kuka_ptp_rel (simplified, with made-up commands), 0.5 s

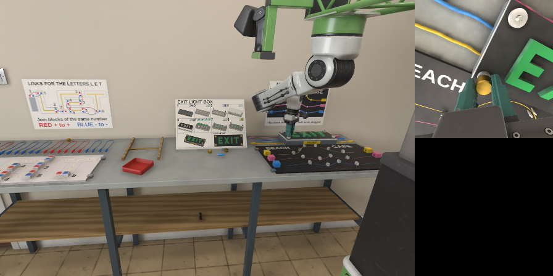R joints -21 62 79 70 -60 -89 -83, 855 -179 78, 0 0 -100, 59 -81 0, 24. Torso joints 549. Base. Camera -379 474 537, 93 -11 -36, -11 -99 2

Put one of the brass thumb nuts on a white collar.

PTP_REL {A1 0.11, A2 0.72, A3 1.40, A4 -0.59, A5 -1.24, A6 1.11, A7 17.05}
GRIP(20.0)
SET_base({forward 0.1, left -0.3, turn_left -0.01})
